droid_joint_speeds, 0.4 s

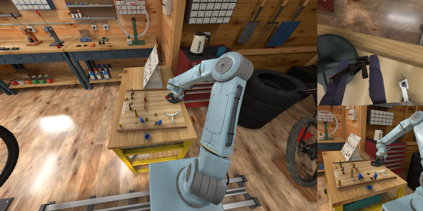R joints 29 42 43 110 -94 68 -72, 579 -72 95, 20 -46 -87, -92 -39 0, 31. Torso joints 535. Base. Camera 18 175 662, 67 -8 -74, -11 -99 0

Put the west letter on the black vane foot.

[-0.02, 0.05, -0.03, 0.00, -0.02, -0.01, 0.03, 0.99, 0.000, 0.000, 0.000, 0.000]
